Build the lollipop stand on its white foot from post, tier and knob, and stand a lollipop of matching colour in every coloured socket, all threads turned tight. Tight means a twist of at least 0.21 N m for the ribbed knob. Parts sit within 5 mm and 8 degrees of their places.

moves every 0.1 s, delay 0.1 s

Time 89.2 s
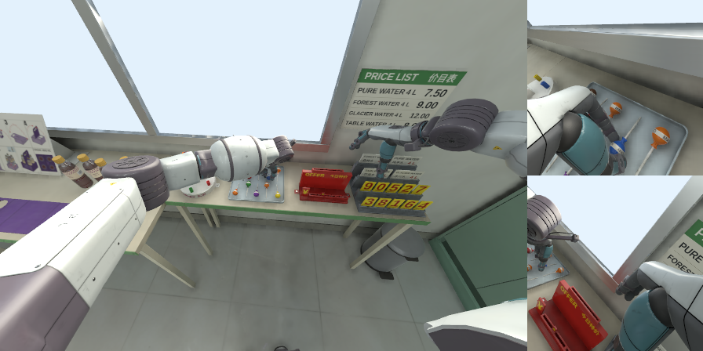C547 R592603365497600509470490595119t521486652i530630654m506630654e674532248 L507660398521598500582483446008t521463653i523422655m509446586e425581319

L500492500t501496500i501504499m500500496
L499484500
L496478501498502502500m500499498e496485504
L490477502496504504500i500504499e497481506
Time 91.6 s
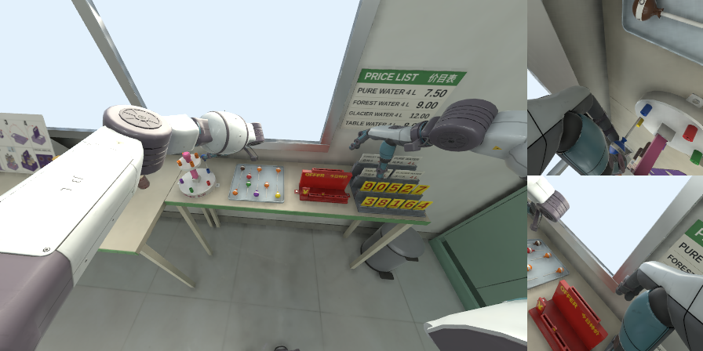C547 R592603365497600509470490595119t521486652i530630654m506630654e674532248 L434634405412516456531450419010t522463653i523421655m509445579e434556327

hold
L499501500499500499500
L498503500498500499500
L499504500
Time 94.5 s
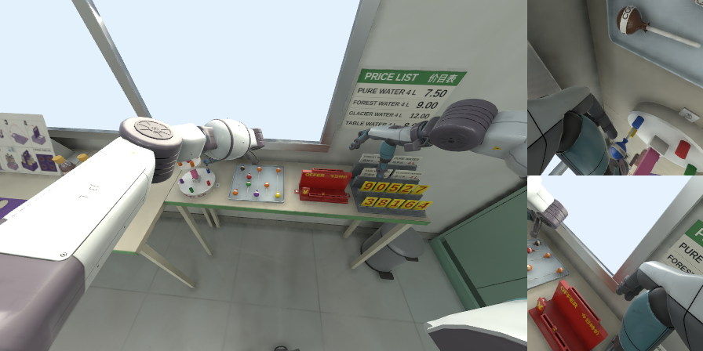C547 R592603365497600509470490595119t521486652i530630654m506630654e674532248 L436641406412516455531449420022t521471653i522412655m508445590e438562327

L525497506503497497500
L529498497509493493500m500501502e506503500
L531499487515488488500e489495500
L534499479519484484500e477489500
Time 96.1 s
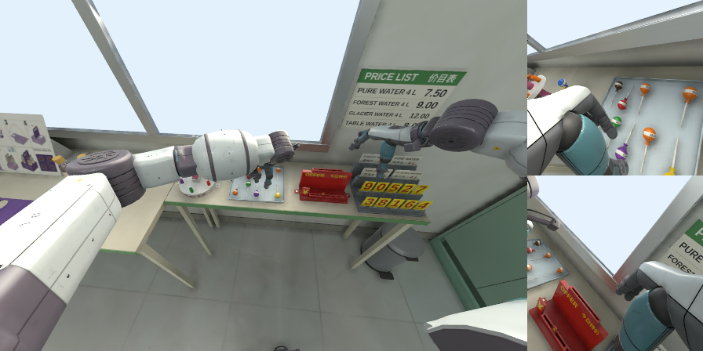C547 R592603365497600509470490595119t521486652i530630654m506630655e674532248 L501645374509599488575485435021t521471653i522412655m509446593e412575317

L529504476515486486500
L521503483511490490500
L515505490507494494500
L508502496503497497500
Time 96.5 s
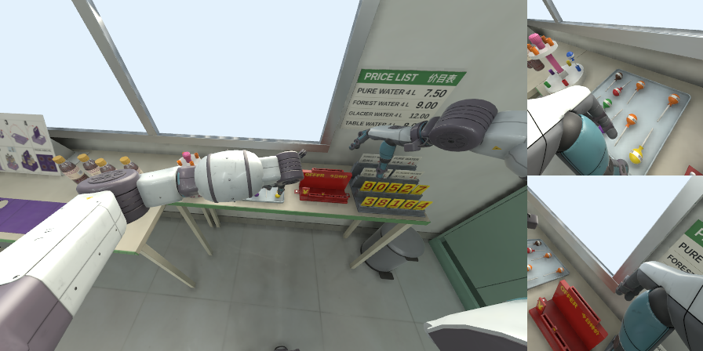C547 R592603365497600509470490595119t521486652i530630654m506630654e674532248 L513647366527596511583483447021t521471653i522412655m509446593e412587313

hold
L500500500
hold
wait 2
L502511504
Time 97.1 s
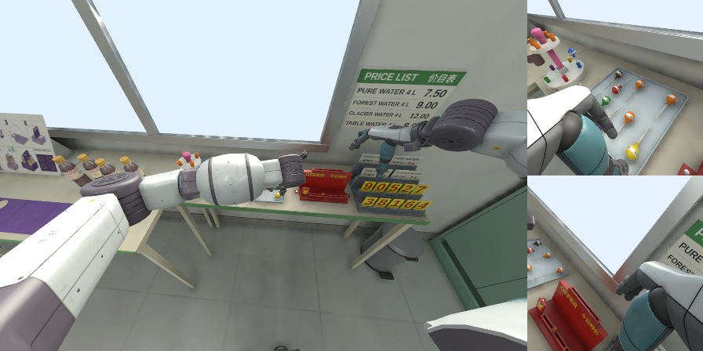C547 R592603365497600509470490595119t521486652i530630654m506630655e674532248 L514647366528595513583483448021t521471653i522412655m509446593e413589312

L504521507e507507499
L506528508e509509499
L506525509501500500500t500499501i500503500e509508499
L504521507t500500501e507508499
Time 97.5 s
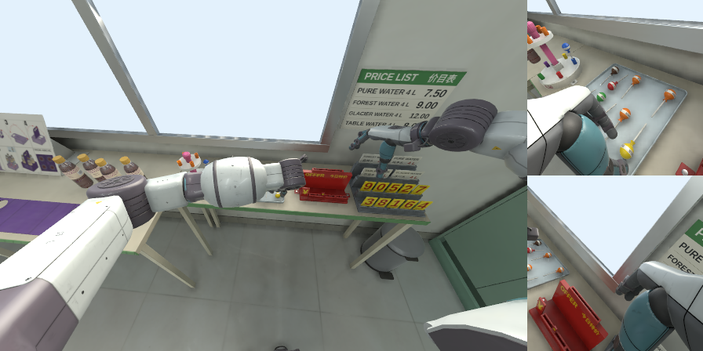C547 R592603365497600509470490595119t521486652i530630654m506630654e674532248 L516654368528595513583482448021t521471653i522412655m509446593e415591312

L503514505t501496500i501506499m500500499e505505499
L501508502t500497500i500501500m500499500
hold
hold
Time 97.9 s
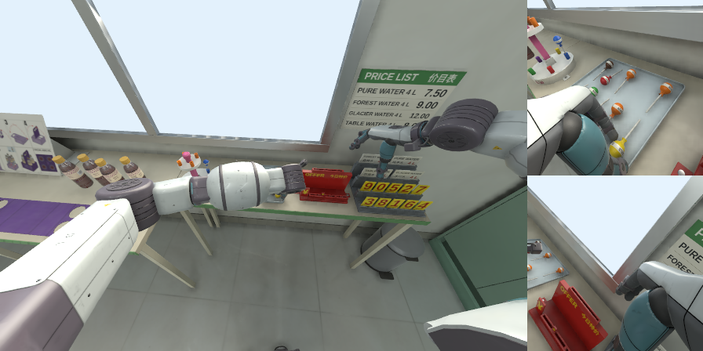C547 R592603365497600509470490595119t521486652i530630654m506630654e674532248 L517660371528595513583483448017t521469653i523417655m509446592e418593312

Lt500498500i500502500
Lt500495500i501506500
Lt500494500
Lt500495500i501505500
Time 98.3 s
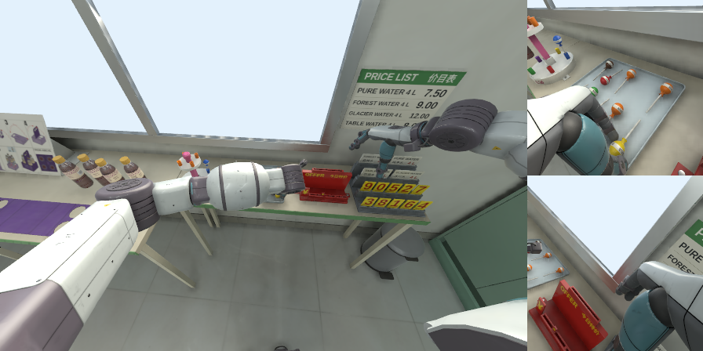C547 R592603365497600509470490595119t521486652i530630654m506630655e674532248 L517661371528595514583483448012t522465654i523420655m509445593e417593311

Lt500496499i500504499m500501499
Lt500492497i501508497m500501496
Lt500491497i501509497
Lm500500496
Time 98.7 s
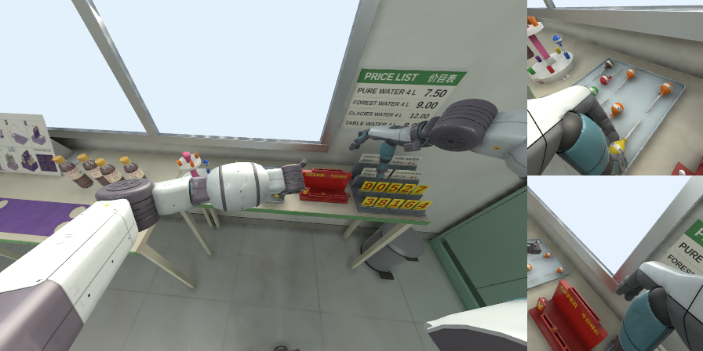C547 R592603365497600509470490595119t521486652i530630654m506630654e674532248 L517661371528595514583483448009t522463653i524422654m509446590e417593311

Lt501489497i501510497m500500496
Lt501491498i501508498m500500496
Lt501495499i501505499m500500496
L500499500t501496499i501504499m500500496
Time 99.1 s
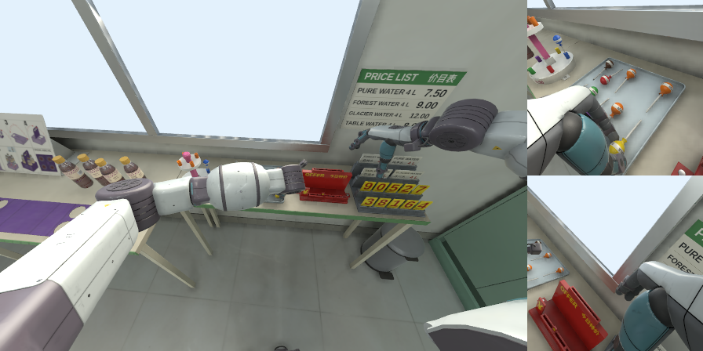C547 R592603365497600509470490595119t521486652i530630654m506630654e674532248 L517661371528595514583483448009t521463653i523422654m509446585e418593311

L500492500m500500497
L499484501m500499498
L495478504499498499500
L489478508498496497500e490490502
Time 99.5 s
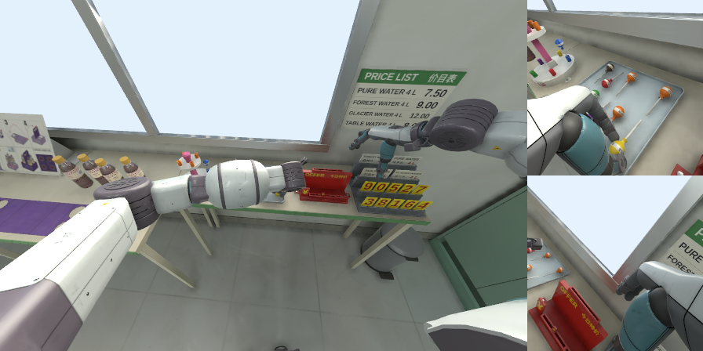C547 R592603365497600509470490595119t521486652i530630654m506630654e674532248 L517656371528595514583483448010t522464653i524421655m509445582e417592312

L478479515497493495500e482490499
L466480521496490493500e475492494
L455479527494487491500e469493490
L448477531493485489500e467492489
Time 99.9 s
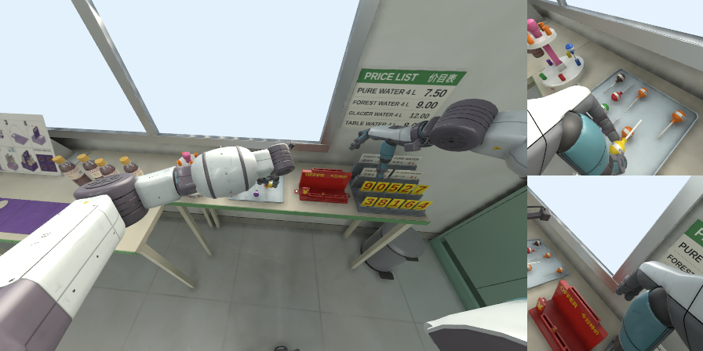C547 R592603365497600509470490595119t521486652i530630654m506630654e674532248 L506648377534593513587474459010t522464653i524421655m509445581e410589311

L445476532493483488500e468491489
L446474533494483488500t501494499i500505499e471491490
L446473533494483488500t501493499i500507499m500500499e476490491
L446475533493483488500t501492498i501508498m500500498e479490493
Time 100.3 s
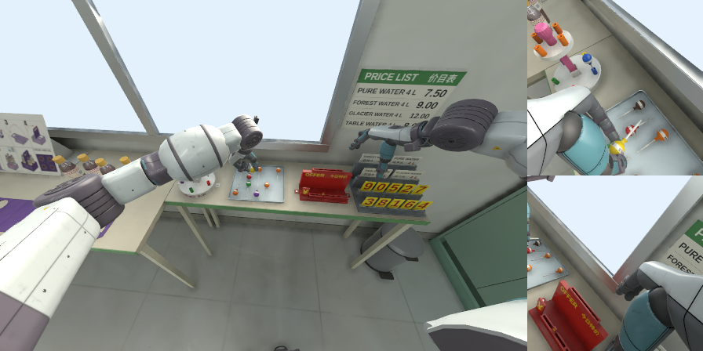C547 R592603365497600509470490595119t521486652i530630654m506630654e674532248 L485637391547587514588455483010t522463653i523421655m509445581e397585306

L445476533494482488500t501491498i501510497e482490494
L444478532494482488500t501490498e484491495
L443478531494483487500t501489497i501510497m500499499e486491495
L441480529494483486500e487492495
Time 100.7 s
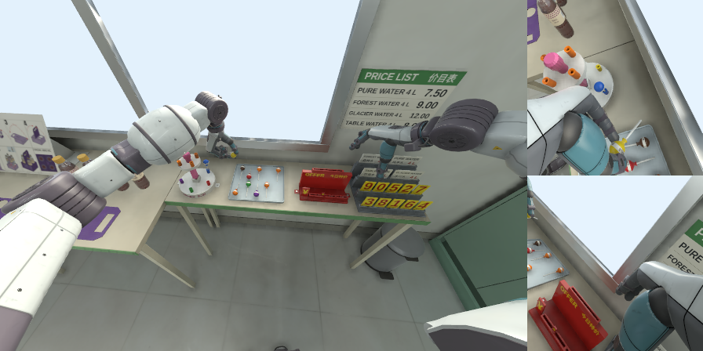C547 R592603365497600509470490595119t521486652i530630654m506630654e674532248 L462626405558579519579440510009t522463653i523422655m509445580e389581303

L440484527494482484500e488494494
L439488525494481483500e490495495
L441496519492482481500e493498496
L445505513490483480500e497501498
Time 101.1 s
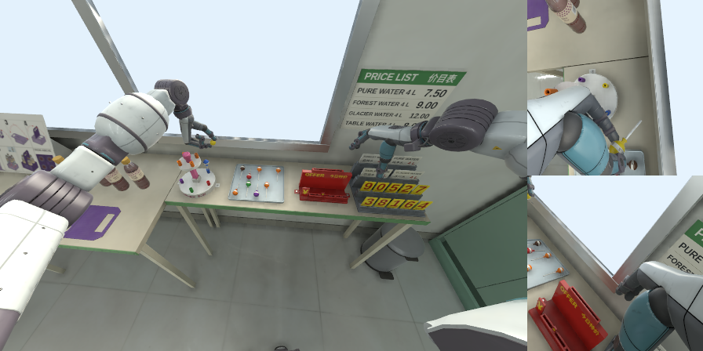C547 R592603365497600509470490595119t521486652i530630654m506630654e674532248 L438619416569566528557426534009t522462653i523422655m509444579e385578302

L449514505487484478500e500504499
L455519497484485477500e504504502
L462523487481485476500
L469522480480485476500
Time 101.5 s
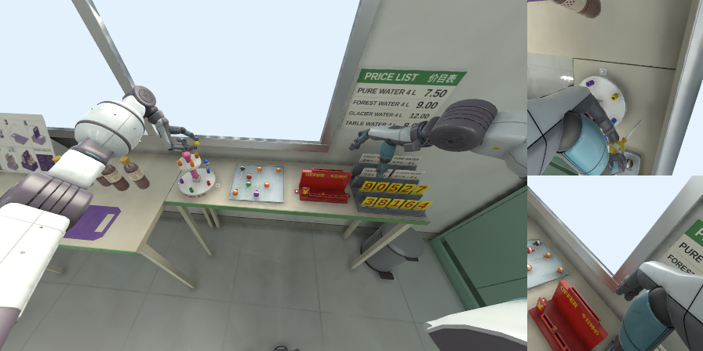C547 R592603365497600509470490595119t521486652i530630654m506630655e674532248 L418625417581548533521423560009t522462653i523422655m509444579e385579301

L477519475480486478500
L485516474481488480500
L492511478485491485500
L496509483489495490500
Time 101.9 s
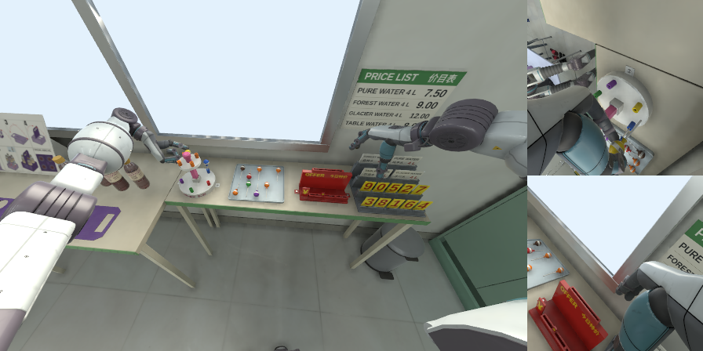C547 R592603365497600509470490595119t521486652i530630654m506630654e674532248 L409631408587531539485441580009t522462653i523422655m509444579e386584300

L499503491495498495500t501492498i501509498
Lt501495499i501505499
Lt501497499i501504499m500501501
L500500500
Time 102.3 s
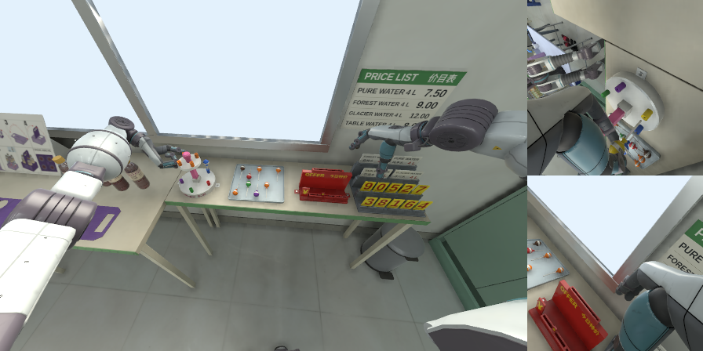C547 R592603365497600509470490595119t521486652i530630654m506630654e674532248 L408633404587528540479448583010t522463653i523421655m509444579e385587297

L500501500499500500500m500501502
L501501501
L502502502499500500500
L501504502499500500500
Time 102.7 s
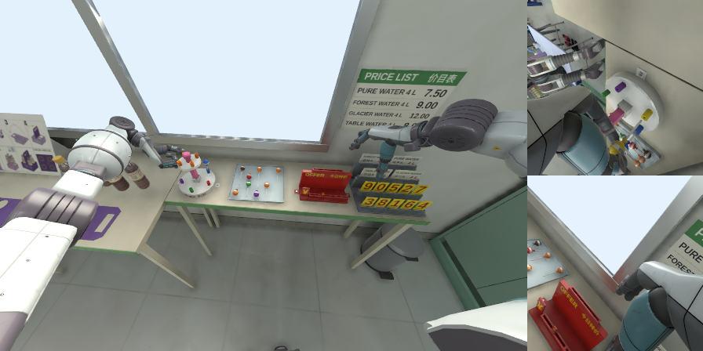C547 R592603365497600509470490595119t521486652i530630654m506630654e674532248 L409633405587529540479449583010t522464653i524421655m509445581e386587298

L501506501
L501506500
L500507500
hold
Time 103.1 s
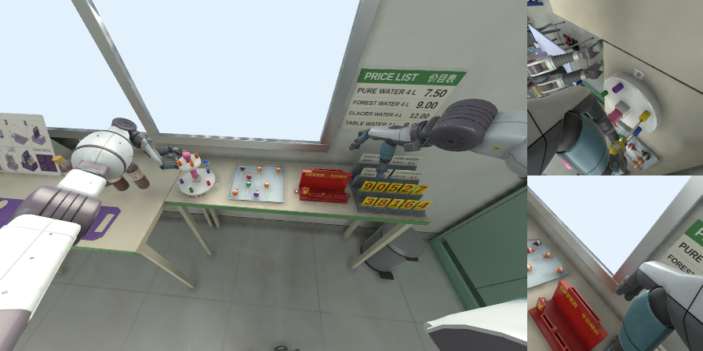C547 R592603365497600509470490595119t521486652i530630654m506630654e674532248 L409635405587529539479449584010t522464653i524421655m509445581e387586299

hold
hold
L500500499
hold
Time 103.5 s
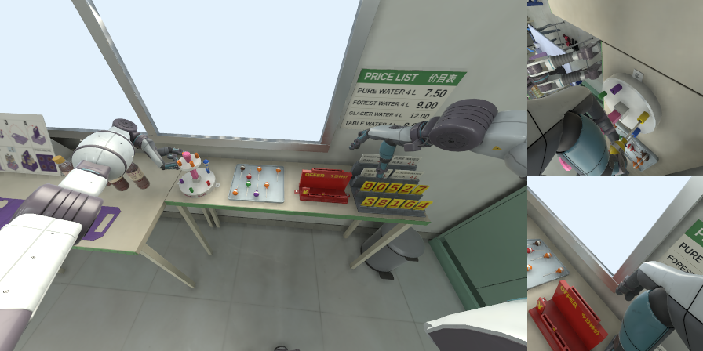C547 R592603365497600509470490595119t521486652i530630654m506630654e674532248 L409636405587529540479449584010t522464653i524421655m509445581e388586300

hold
L500506500
L500511500
L501513500
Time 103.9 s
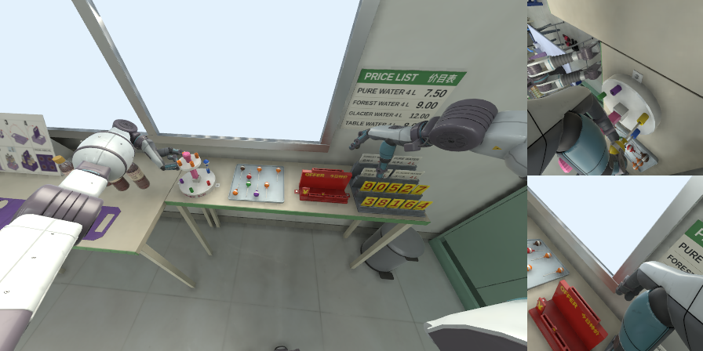C547 R592603365497600509470490595119t521486652i530630654m506630654e674532248 L409637405587529540479449584010t522464653i524421655m509445581e388587300

L500509501t500497499i500503499
L500505500t500499500i500501500
Lt500501500i500499500
hold
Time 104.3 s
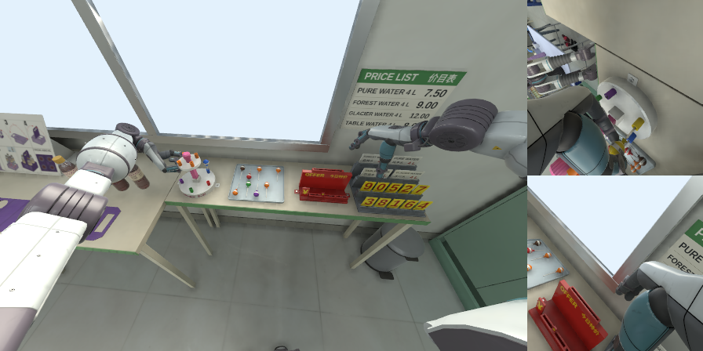C547 R592603365497600509470490595119t521486652i530630654m506630654e674532248 L409641405587529540479449584011t522464653i524421655m509445581e390587301

Lt500501500i500499500
Li500499500
Lt501503500i500497500
Lt500506500i499493500m500501503
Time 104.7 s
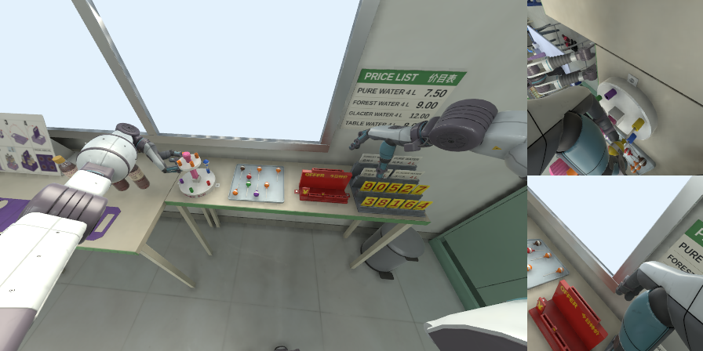C547 R592603365497600509470490595119t521486652i530630654m506630654e674532248 L409641405587529540479449584013t522466653i524420655m509445581e390587301

Lt500505500m500500507
Lm500500508
Lm500500507
hold
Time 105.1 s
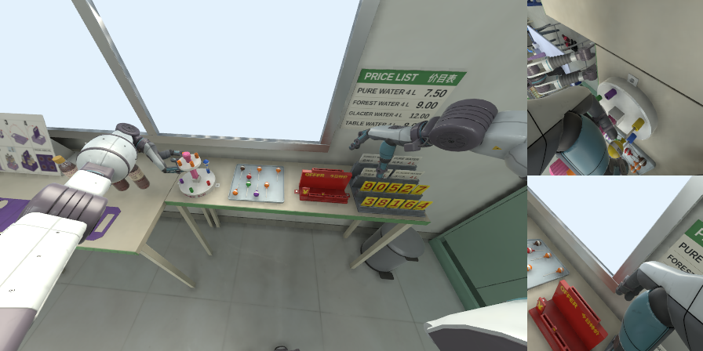C547 R592603365497600509470490595119t521486652i530630654m506630654e674532248 L409641405587529540479449584021t522471653i523413655m509446589e390587301

L499500500m500500503
L493498498
L487496494
L481494490501502501500
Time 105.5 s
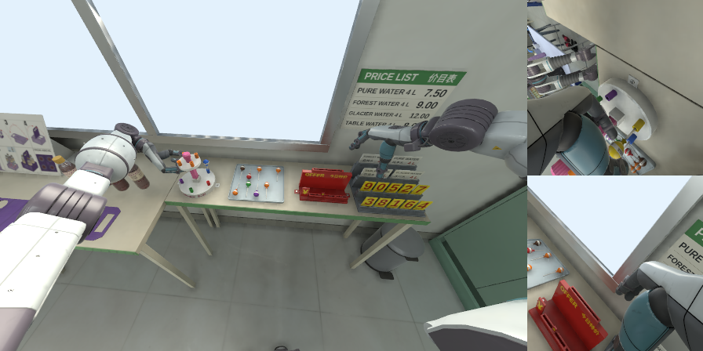C547 R592603365497600509470490595119t521486652i530630654m506630654e674532248 L407640404587529540479449584021t522471653i523413655m509446592e389587301

L478494486503505504500
L483496480508513510500
L491500472513519515500e466507468
L496502464517520515500e457512454
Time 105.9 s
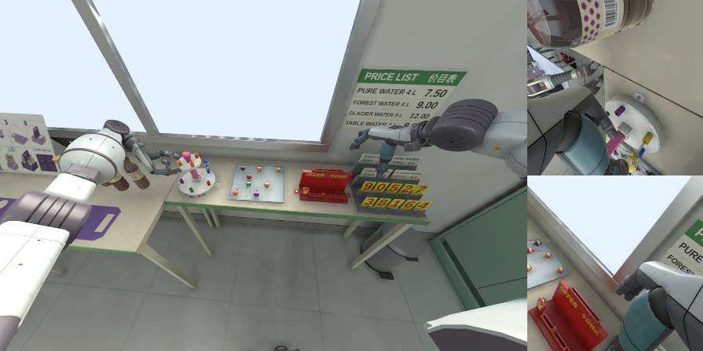C547 R592603365497600509470490595119t521486652i530630654m506630654e674532248 L400639397588535531495441581021t522471653i523413655m509446592e383587295

L496504458519519512500
L501503456519517510500
L508500459519514510500
L519496465518512513500
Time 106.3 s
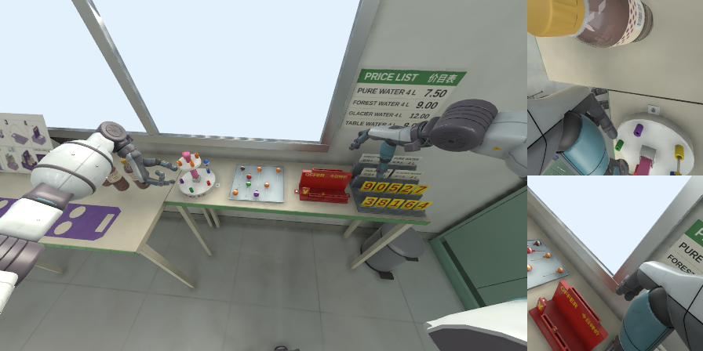C547 R592603365497600509470490595119t521486652i530630654m506630654e674532248 L400641380587545519526424560021t522471653i523413655m509446592e366592274

L530494471518512515500
L544493479517513518500
L554495486516513521500
L562497496515514522500e507501513
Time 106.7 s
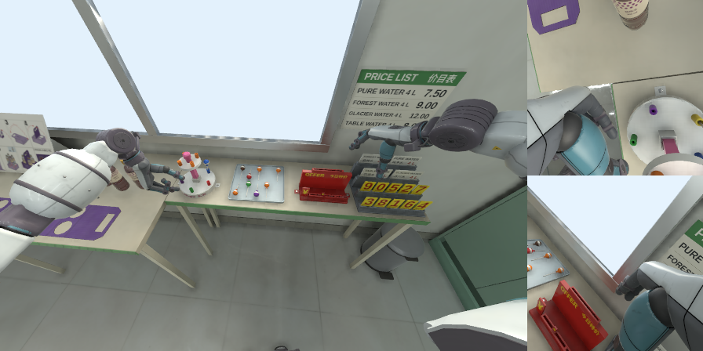C547 R592603365497600509470490595119t521486652i530630654m506630654e674532248 L414639369577561518553422533021t522471653i523413655m509446593e356593258

L566501504515514523500e518504528
L567505513514514523500e528508539
L566507518514514523500e536510545
L564509523515515524500e541508547
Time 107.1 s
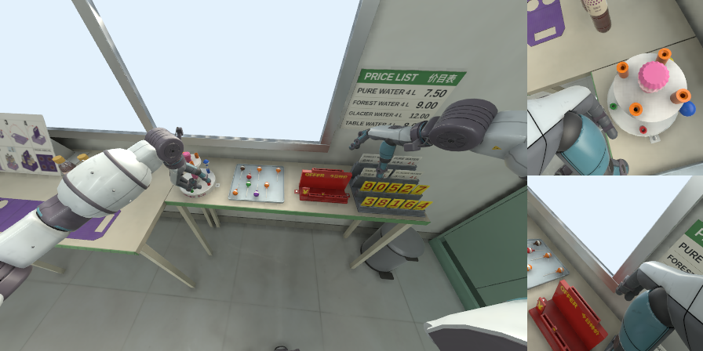C547 R592603365497600509470491595119t521486652i530630654m506630654e674532248 L440641371557580519581441505021t522471653i523413655m509446593e362594268

L563509526517516524500e544506546
L560508528517518523500e544503542
L556510529517518521500e543502538
L547509527515516518500e536500530
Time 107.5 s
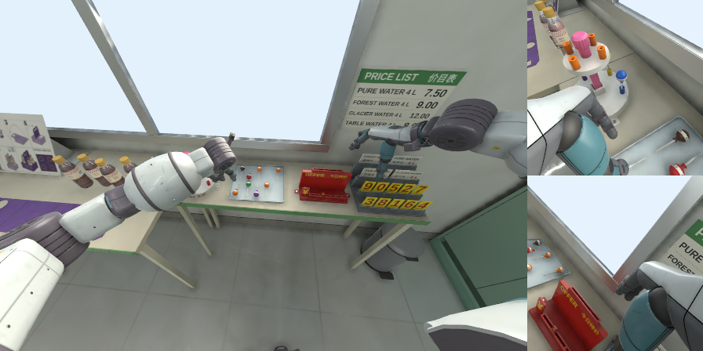C547 R592603365497600509470491595119t521486652i530630654m506630654e674532248 L464645382534590527592473473021t522471653i523413655m509446593e379597286

L536510522513513514500e528500522
L523507518510509510500
L514506512506506506500
L507504508503504503500
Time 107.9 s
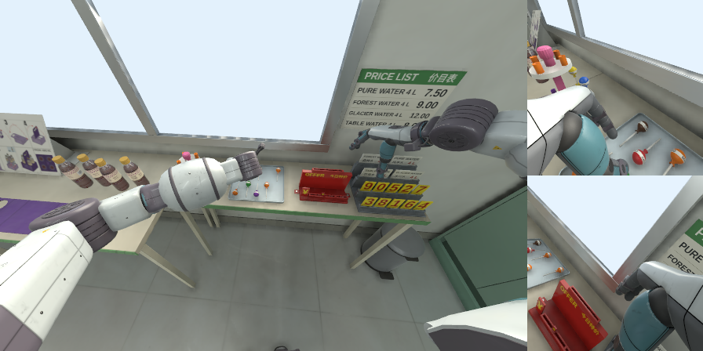C547 R592603365497600509470491595119t521486652i530630654m506630654e674532248 L478648391522590537589497454021t522471653i523413655m509446593e392596297

hold
hold
hold
hold
L502510505
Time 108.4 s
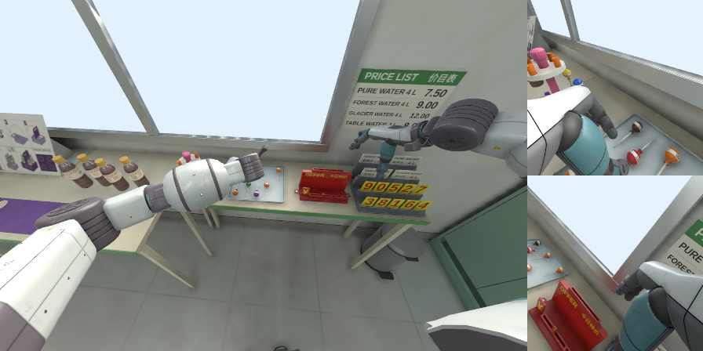C547 R592603365497600509470490595119t521486652i530630654m506630654e674532248 L479649392522590538588499452021t522471653i523413655m509446593e394596298

L505520511501499500500
L507526513e515508504
L507523513t500499500i500502500
L506518511
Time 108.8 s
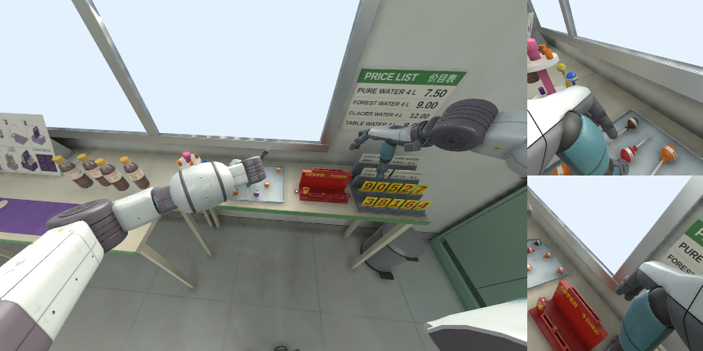C547 R592603365497600509470490595119t521486652i530630654m506630655e674532248 L481655396522590539588499453021t522471653i523413655m509446593e398599299

L504515507t500495499i500505499m500500499
Lt500498500i500502500m500500501
L500502501t500498500i500503500m499500500
Lt500495499i501506499m500500497
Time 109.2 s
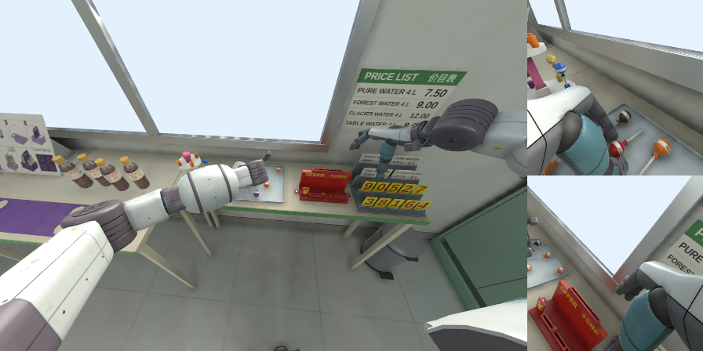C547 R592603365497600509470490595119t521486652i530630654m506630654e674532248 L482661399522589539588499453016t522468652i523417654m509446592e401601299

Lt500494499i501507498m500501496
Lt500502501i500499501m500500501
Lt500502501i500498501
Lt500497500i500503500m500499501
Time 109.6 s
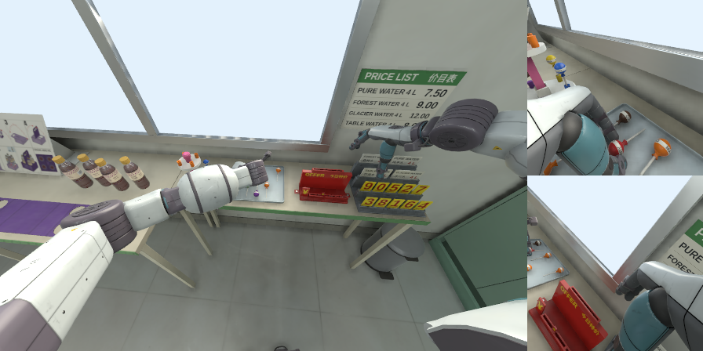C547 R592603365497600509470490595119t521486652i530630654m506630654e674532248 L482661399522589539588499453012t522466652i523420654m509446590e401601299

Lt500489498i501511497m500500496
Lt500488497i501511497
Lt501490498i502510498m500500496
Lm500500496
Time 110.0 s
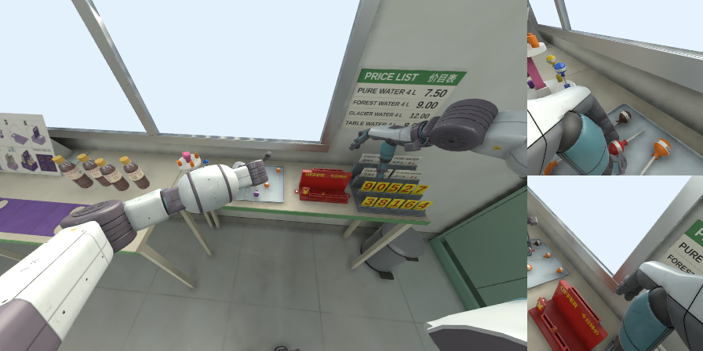C547 R592603365497600509470490595119t521486652i530630654m506630654e674532248 L482661399522589539588499453009t521464653i523422654m509446589e401601299

Lm500500496
Lt501490498i501510497m500500496
Lm500500496
L500499500
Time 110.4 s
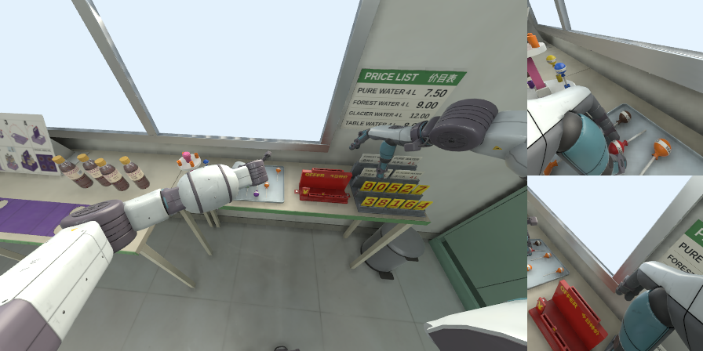C547 R592603365497600509470490595119t521486652i530630654m506630654e674532248 L482661399522589539588499453009t521464653i524422655m509446584e401601299

L500493500m500499497
L500486500500501501500
L498479499498503502500e494486505
L494477497495505505500e491481507
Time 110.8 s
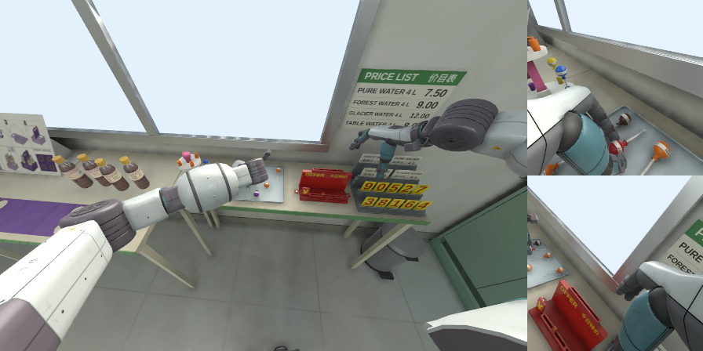C547 R592603365497600509470490595119t521486652i530630654m506630654e674532248 L482658399521589539588500452010t521464653i524422654m509445580e401600300

L487476496489511511500e487473510
L481480493484517516500e486467511
L476480493482520519500e486462511
L476481493481520520500e489462511
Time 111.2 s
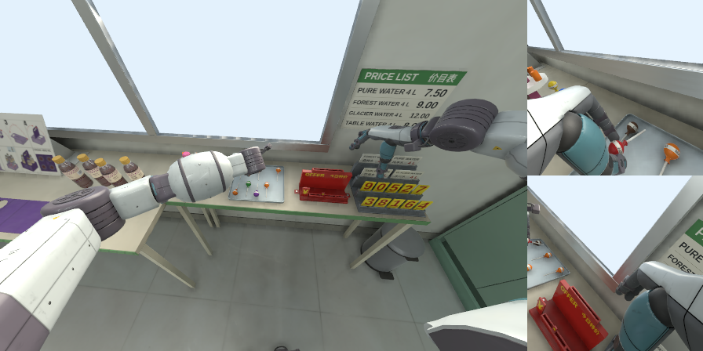C547 R592603365497600509470490595119t521486652i530630654m506630655e674532248 L477650397513596524580505440010t521464653i524422654m509445579e396590303

L476484493480520520500e493466512
L476484494480520520500e496467512
L475485495480519520500e499468511
L475487495480519520500e501470511
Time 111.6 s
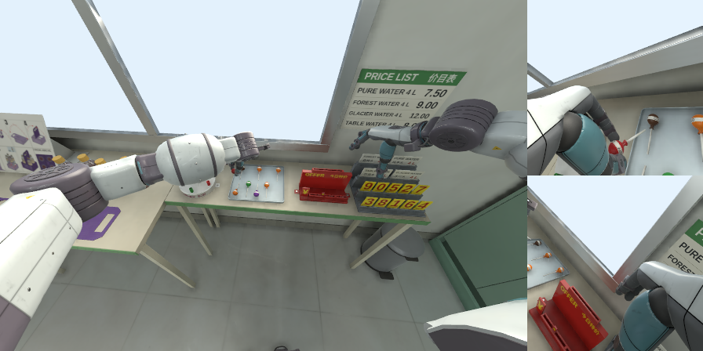C547 R592603365497600509470490595119t521486652i530630654m506630654e674532248 L466643392487599497557505418010t521464653i524422654m509445579e392575308

L475488494480519520500e503472510
L476489493480519520500e503474509
L475488493480519521500e504474508
L475492492480518521500e504478507
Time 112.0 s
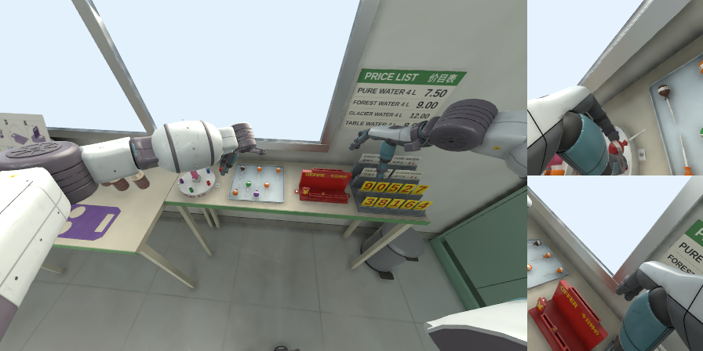C547 R592603365497600509470490595119t521486652i530630654m506630654e674532248 L454637389456587479532493406010t521464653i524422654m509445579e393563312

L476492493482517519500e503480505
L478494493484516517500
L482497494487513514500
L487501495490509510500t502490497m500499499
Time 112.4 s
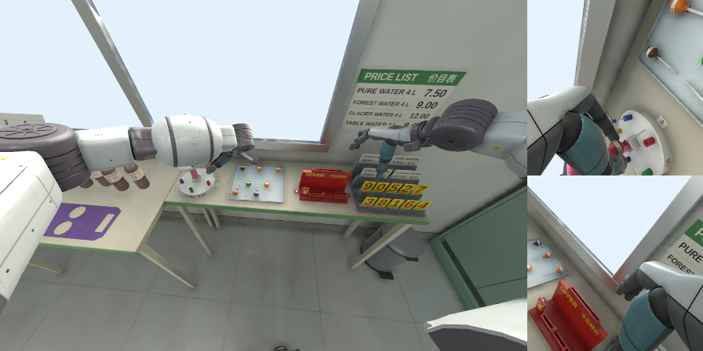C547 R592603365497600509470490595119t521486652i530630654m506630654e674532248 L442633386428564474512475404010t521464653i524422654m509445579e394555314

L493500498495504505500
hold
L500500500
hold
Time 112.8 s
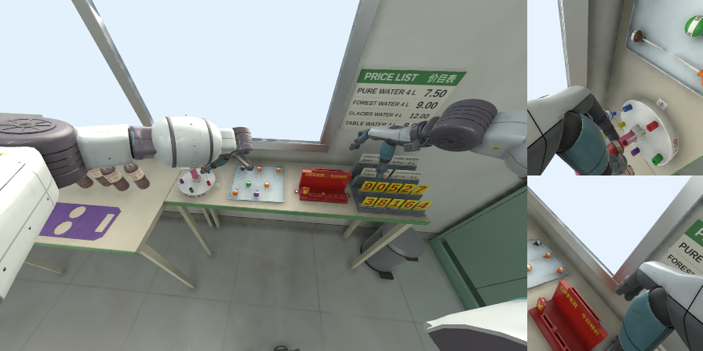C547 R592603365497600509470490595119t521486652i530630654m506630654e674532248 L438633385420555475507467406010t522464653i524422654m509444578e394554314

hold
hold
L499502500499500500500
L498504500
L498505500499500500500
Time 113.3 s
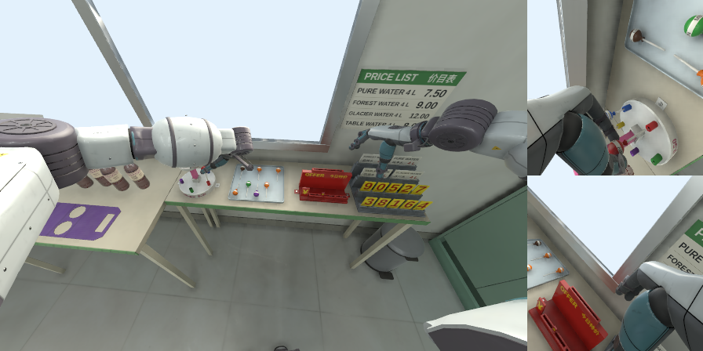C547 R592603365497600509470490595119t521486652i530630654m506630655e674532248 L438634385421555474507466406010t522464653i524422654m509444578e394554314

L499505500
L500506500
L500506500
L500504500
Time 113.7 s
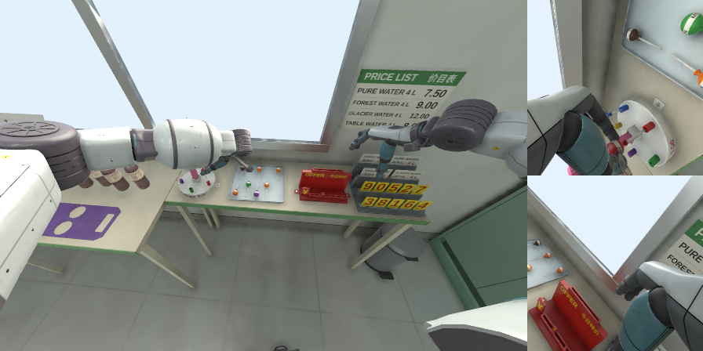C547 R592603365497600509470490595119t521486652i530630654m506630654e674532248 L438636385421555474507466406010t522464653i524422654m509444578e394555314

hold
hold
hold
L500506500
L500511500
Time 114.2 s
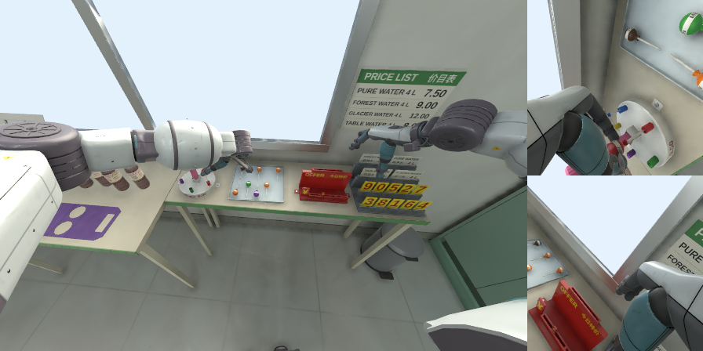C547 R592603365497600509470490595119t521486652i530630654m506630654e674532248 L438637385421555474507466406010t522464653i524422654m509444578e394556314

L500513500
L500509500t501493498i501507498e503502502
L500505500t500497499i500502499
Lt500501500i500499500
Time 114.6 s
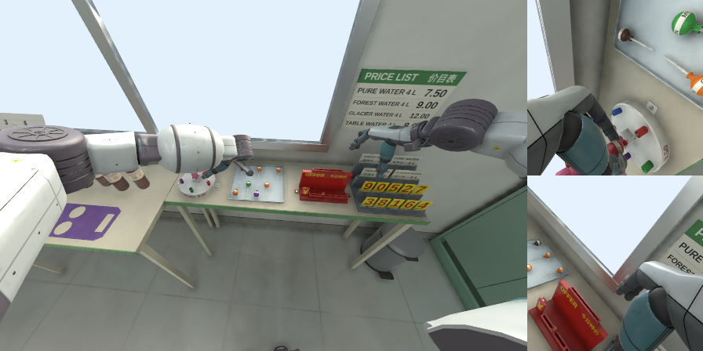C547 R592603365497600509470490595119t521486652i530630654m506630654e674532248 L438641384420555474507466406011t522464653i524422654m509444578e395558314

hold
Lt501501500i500499500
hold
Lt501503500i500497500
